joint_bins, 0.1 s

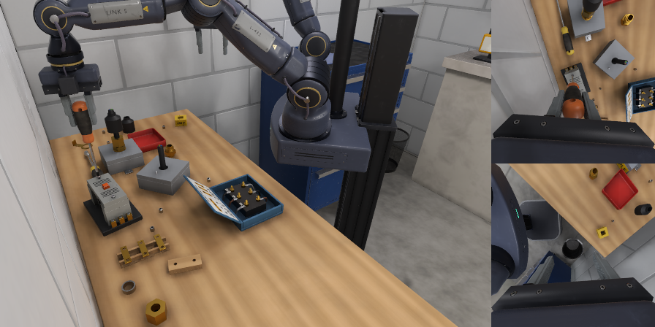R joints -7 27 37 94 -31 81 140, 401 -40 1143, 0 0 -100, 100 5 0, 76. L joints 1 50 -58 44 25 88 77, 563 474 1098, 0 0 -100, -90 -43 0, 33. Torso joints 578. Base. Camera 51 1092 1425, 17 -83 -53, -98 -20 0

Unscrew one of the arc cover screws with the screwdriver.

128 128 128 128 128 128 128 175 128 127 128 124 128 132 129 0 128 128 128 128
